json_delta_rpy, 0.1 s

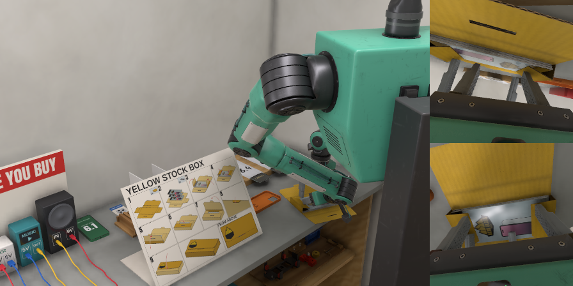R 561 -68 33, -2 6 -100, 16 -99 -6, 110. L 517 -47 32, 81 9 -58, -17 98 -8, 70. Base. Camera -931 629 926, 90 -19 -40, -21 -98 -1

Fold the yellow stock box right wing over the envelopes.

{"left": {"position": {"x": 0.3, "y": -1.5, "z": -0.2}}}
